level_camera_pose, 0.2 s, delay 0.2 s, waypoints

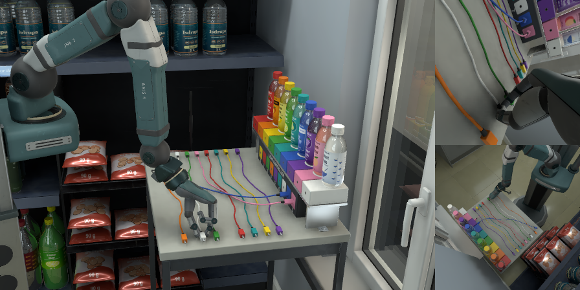R -30 736 1163, 5 91 -42, 98 3 19, 0, tips 15 36 124, 16 59 125, 6 44 71. Base. Camera 752, 1 39 92, 100 -1 0
R493684541505591458598503519000t500500500i500500500m500500500 B500500500

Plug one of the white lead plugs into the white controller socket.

R492678542505591458598503519001t501508498i501493498m500500497 B500500499
